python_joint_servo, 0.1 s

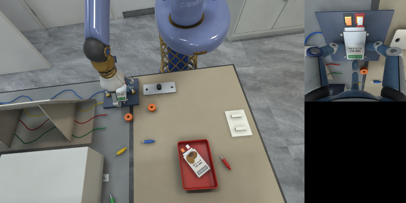R joints 62 40 23 105 -25 39 -82, 390 -321 32, 0 -2 -100, 52 85 -2, 59, tips 0 -38 142, 33 19 142, -32 18 142. Torso joints 534. Base. Camera 773 -142 620, -49 -7 -87, 6 99 -12
arm.servo_j([1.077, 0.694, 0.406, 1.841, -0.434, 0.685, -1.439])
arm.gripper.move(0.059)
arm.move_thumb(0.000, -0.038, 0.142)
arm.move_index(0.033, 0.019, 0.142)
arm.move_middle(-0.032, 0.018, 0.142)
torso.move(0.534)
base.move(0.000, 0.000, 0.000)

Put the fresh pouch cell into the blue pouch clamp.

arm.servo_j([1.100, 0.648, 0.432, 1.828, -0.391, 0.747, -1.478])
arm.gripper.move(0.063)
arm.move_thumb(0.000, -0.041, 0.145)
arm.move_index(0.034, 0.019, 0.144)
arm.move_middle(-0.033, 0.019, 0.144)
